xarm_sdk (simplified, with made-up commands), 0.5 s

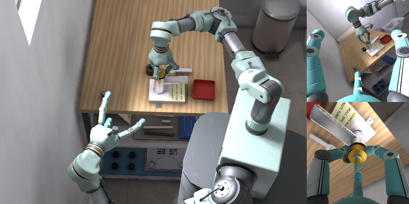R 428 -317 146, 1 0 -100, 88 47 0, 33, tips 0 -26 146, 21 12 146, -20 12 146. L 461 41 335, -11 -99 -7, -99 11 -2, 142, tips 0 82 147, 71 -41 147, -71 -41 147. Base. Camera 126 766 1535, 17 -55 -82, -95 -31 1
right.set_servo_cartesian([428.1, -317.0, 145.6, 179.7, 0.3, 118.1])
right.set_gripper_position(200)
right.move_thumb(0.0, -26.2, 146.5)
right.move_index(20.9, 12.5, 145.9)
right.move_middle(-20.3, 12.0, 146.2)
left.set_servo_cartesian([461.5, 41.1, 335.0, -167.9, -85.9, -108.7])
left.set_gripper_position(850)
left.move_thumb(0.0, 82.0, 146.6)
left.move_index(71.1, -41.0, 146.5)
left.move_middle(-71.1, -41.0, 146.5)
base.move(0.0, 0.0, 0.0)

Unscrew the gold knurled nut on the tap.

right.set_servo_cartesian([428.1, -316.4, 146.1, 179.6, 0.5, 144.3])
right.set_gripper_position(110)
right.move_thumb(0.0, -6.2, 138.0)
right.move_index(-0.7, -1.6, 133.8)
right.move_middle(2.3, -1.6, 133.0)
left.set_servo_cartesian([461.4, 41.1, 335.1, -166.8, -85.9, -109.8])
base.move(0.1, 0.0, 0.0)
